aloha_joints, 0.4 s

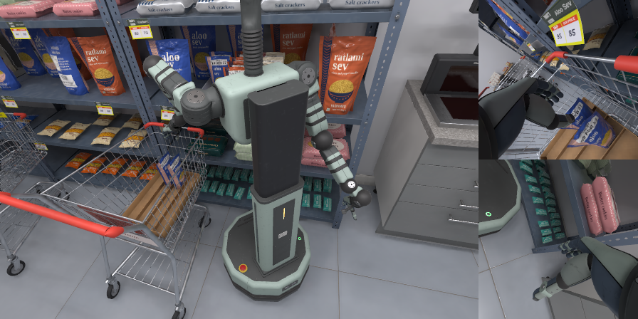R joints -16 12 8 43 16 84 28, -213 -355 564, -19 -13 -97, 94 -30 -15, 81, tips 13 -10 103, 18 89 104, 3 90 105, -11 90 102. L joints 108 14 15 108 37 39 31, 501 279 808, 12 2 -99, -84 -54 -11, 37, tips 13 -15 105, 18 -64 106, 3 -65 106, -11 -65 102. Torso joints 756. Base. Camera -704 392 1631, 69 -28 -67, -44 -90 -8
[1.884, 0.248, 0.266, 1.879, 0.645, 0.684, 0.542, 0.46, 0.013, -0.015, 0.105, 0.018, -0.064, 0.106, 0.003, -0.065, 0.106, -0.011, -0.065, 0.102, -0.286, 0.215, 0.145, 0.756, 0.284, 1.465, 0.486, 1.00, 0.013, -0.010, 0.103, 0.018, 0.089, 0.104, 0.003, 0.090, 0.105, -0.011, 0.090, 0.102, 0.756, 0.000, 0.000, 0.000]

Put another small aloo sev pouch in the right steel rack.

[1.726, 0.283, 0.277, 1.706, 0.661, 0.559, 0.620, 0.46, 0.013, -0.015, 0.105, 0.018, -0.064, 0.106, 0.003, -0.065, 0.106, -0.011, -0.065, 0.102, -0.286, 0.215, 0.145, 0.755, 0.283, 1.464, 0.486, 1.00, 0.013, -0.010, 0.103, 0.018, 0.089, 0.104, 0.003, 0.090, 0.105, -0.011, 0.090, 0.102, 0.756, 0.000, 0.000, 0.000]
